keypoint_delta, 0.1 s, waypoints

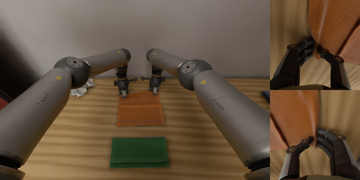R 132 644 543, 1 100 -7, 3 7 100, 10, tips 0 -15 145, 23 16 146, 0 14 146, -23 12 147. L -74 644 518, 2 100 -6, 21 -6 -97, 9, tips 0 15 145, 23 -11 147, 0 -12 147, -23 -13 147. Base. Head 0 49. Camera 1443, 0 75 66, 100 0 0

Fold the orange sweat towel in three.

R500502498501501510501500489t500506500i500493500m500494500r500494500 L500503498498501508502500490t500496500i500508500m500508500r500507500 B500500500 E500501
